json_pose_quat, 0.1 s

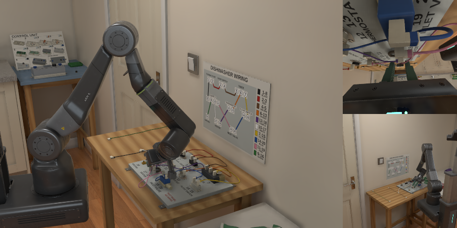R 420 13 54, -20 74 -64, -96 -27 -1, 26. Base. Camera 215 -1306 723, 19 92 -34, 98 -21 -1
{"arm": {"position": [0.420, 0.013, 0.054], "rotation": [0.257, -0.724, 0.546, 0.335], "gripper": 0.026}, "base": [0.000, 0.000, 0.000]}

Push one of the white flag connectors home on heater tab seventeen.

{"arm": {"position": [0.419, 0.013, 0.056], "rotation": [0.239, -0.733, 0.554, 0.314], "gripper": 0.032}}
